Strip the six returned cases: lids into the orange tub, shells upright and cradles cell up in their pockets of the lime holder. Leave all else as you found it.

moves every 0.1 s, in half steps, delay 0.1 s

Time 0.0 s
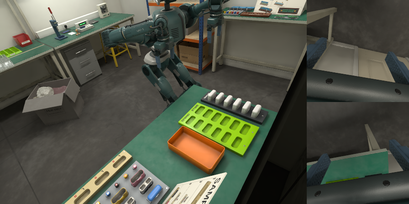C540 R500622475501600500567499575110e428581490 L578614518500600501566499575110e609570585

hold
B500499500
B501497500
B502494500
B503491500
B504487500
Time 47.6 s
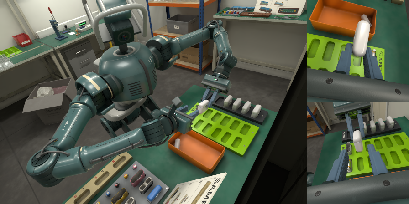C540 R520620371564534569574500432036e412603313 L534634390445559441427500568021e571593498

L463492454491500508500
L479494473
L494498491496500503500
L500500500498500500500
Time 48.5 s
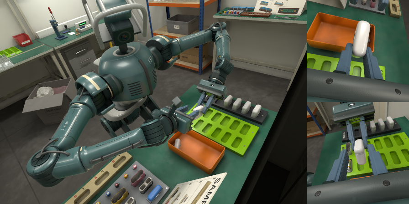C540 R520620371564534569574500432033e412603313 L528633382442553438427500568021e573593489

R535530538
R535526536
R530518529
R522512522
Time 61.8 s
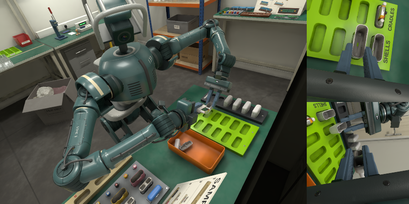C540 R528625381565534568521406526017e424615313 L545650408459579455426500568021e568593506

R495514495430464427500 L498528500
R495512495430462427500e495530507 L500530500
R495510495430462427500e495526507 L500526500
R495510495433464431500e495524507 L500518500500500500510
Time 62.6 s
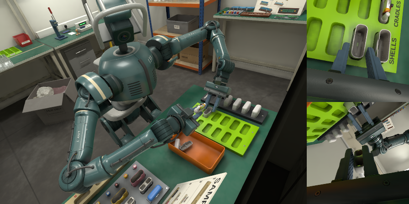C540 R527629379565534568442464574017e422625316 L545657408458578454426500567031e568595505

hold
hold
hold
R498504498472486470500 L505468505498500500500
R495508497448472446500 L507432505496500503500
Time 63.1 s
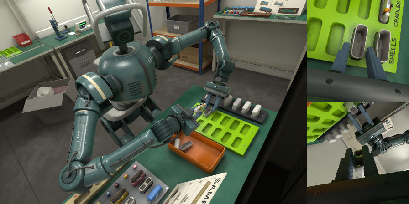C540 R527629379565534568442464574017e422625316 L545657408458578454426500567031e568595505

R496508499457478455500 L493406481491502508500
R500504498482490481500 L473400452484502515500
L457402432479502518500e511474461
R500498500500500500500 L452406427479502520500
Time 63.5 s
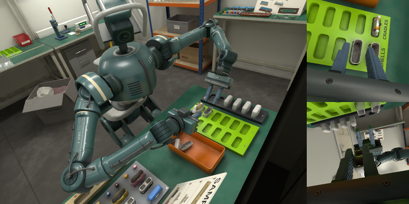C540 R526630378565534568428501569017e421629317 L543640404454573450427500568031e568593506

L455418433481502518500
L463430442483502517500
L469444453484502513500
L477456463488500510500
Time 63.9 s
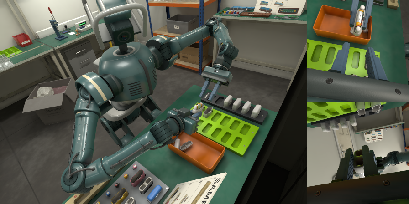C540 R526630378565534568428501569017e421629317 L534623390444559442428500569031e570588497

L486474480493500505500
L495490493
hold
hold
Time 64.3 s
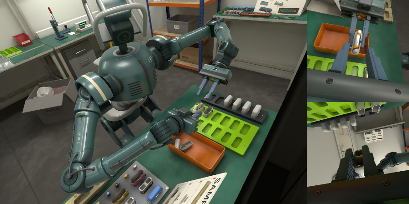C540 R526630378565534568428501569017e421629317 L531617385442553439428501569031e571588493

hold
hold
L500502500
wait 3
L492516491500500502497
L485528482498500502500
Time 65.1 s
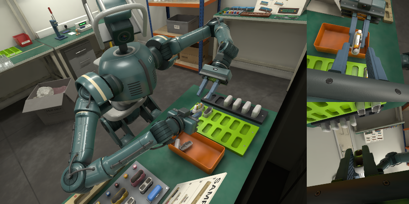C540 R526630378565534568428501569017e421629317 L531617385442553439428501569031e571588493

L482532479
L485524484498500500500e503498485
R500500500 L490514492
L497504496500500500497
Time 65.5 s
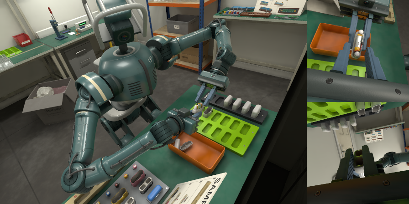C540 R526630378565534568428501569017e421629317 L528623382441552438428501569028e572589489

L500500500
L500500502500500500497
hold
L502500500500500500497
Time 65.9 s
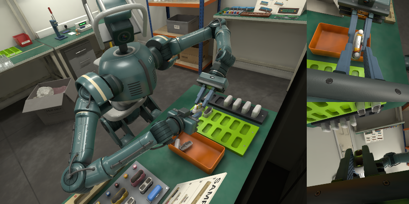C540 R526630378565534568428501569017e421629317 L528623382441552438428501569022e572589489

hold
L500500500500500500497
hold
L500500500500500500497
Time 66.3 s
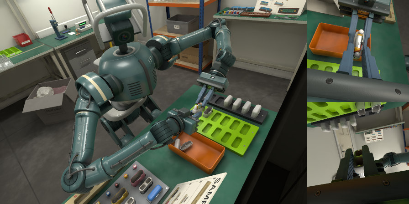C540 R526630378565534568428501569017e421629317 L528623382441552438428501569016e572589489

hold
L500500500500500500497
hold
L500500500500498500497
hold
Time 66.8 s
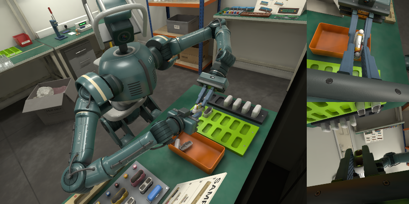C540 R526630378565534568428501569017e421629317 L528623382441552438428501569015e572589489

hold
R500500500500500500519
hold
hold
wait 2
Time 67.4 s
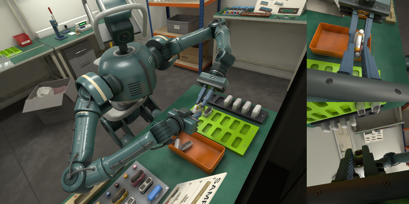C540 R526630378565534568428501569019e421629317 L528623382442552438427501569015e572589489

hold
hold
hold
R497500496
R485498484
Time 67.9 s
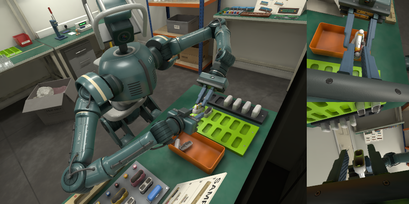C540 R526630378565534568428501569036e421629317 L528623382442552438427501569015e572589489

R470494471e461488497 L500502502
R463492462 L513516516502500498500
R463492462505502505500 L524536532507500495500
R477492476528514530500 L521562537516500487500
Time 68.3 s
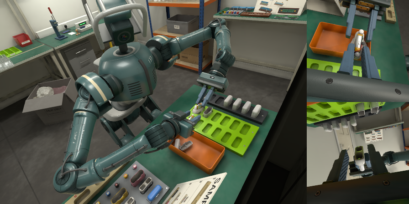C540 R521629373565534568428501569036e414627316 L529625383442553438427501569015e572589490

R490488490553528558500 L508580531522498478500
R497486496568536571500e497468492 L498582523526498475500
R497488496572538574500e495466493 L495576519524498477500
R499488496572538574500e495468493 L495562515521498482500
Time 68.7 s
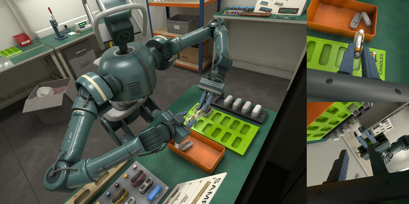C540 R518627370565534568447457573036e410623316 L531639389450568446427501568015e572588491

R500488498565534570500 L496546511516498485500
R500492498543522545500 L497528507510500490500
R500496500517510517500
hold
